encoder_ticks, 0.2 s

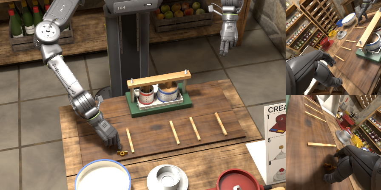R joints 78 39 -107 66 110 -28 -28, 626 -210 34, 0 0 -100, 73 68 0, 39, tips 13 9 105, 13 83 106, 5 37 63, -8 34 55, -18 33 50. L joints 115 89 -113 133 75 -58 29, 424 294 237, 0 0 -100, -94 33 0, 44, tips 12 -11 105, 20 -68 106, 5 -68 105, -8 -34 55, -18 -33 49. Torso joints 684. Base. Camera 1569 -291 1258, -68 15 -72, 22 98 0
2935,2495,826,2802,3300,1725,1726,39,13,9,105,13,83,106,5,37,63,-8,34,55,-18,33,50,3357,3063,766,3557,2902,1385,2374,44,12,-11,105,20,-68,106,5,-68,105,-8,-34,55,-18,-33,49,684,0,0,2048

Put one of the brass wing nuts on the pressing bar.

2926,2492,830,2794,3302,1726,1717,38,13,9,105,13,85,105,5,37,63,-8,34,55,-18,33,49,3357,3063,766,3557,2902,1385,2374,44,12,-11,105,20,-68,105,5,-68,105,-8,-34,56,-18,-33,49,684,0,0,2048
